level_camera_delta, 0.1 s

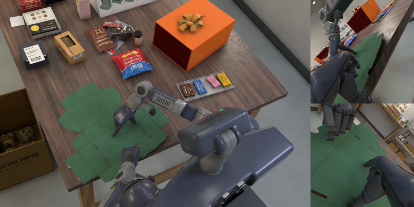R -2 1484 875, 0 100 0, -76 0 -65, 73, tips 17 -13 123, 16 106 124, 6 43 75, -10 40 66, -21 39 60. L 50 1485 722, 1 93 36, -16 35 -92, 31, tips 17 -15 108, 16 -78 107, 6 -43 75, -10 -40 66, -21 -39 59. Base. Camera 1496, 8 82 57, 100 -10 0

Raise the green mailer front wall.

R502517501501501497499t498501500i498500500m500500500r500500500l500500500 L492484507496493499498t499499499i500500500m500500500r500500500l500500500 B500500500
